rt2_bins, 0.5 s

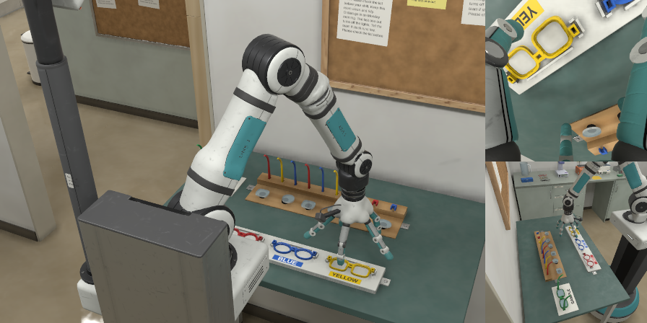R 443 -216 60, -2 -3 -100, 100 -1 -2, 151, tips 0 -82 147, 111 -36 131, 50 68 147, -50 68 147, -112 -36 130. Base. Camera -775 -559 1146, 74 40 -55, 44 -89 -5

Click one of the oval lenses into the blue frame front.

0 140 124 128 129 127 128 65 128 135 128 128 128 128 121 117 128 136 117 128 128 128 128 128 128 128
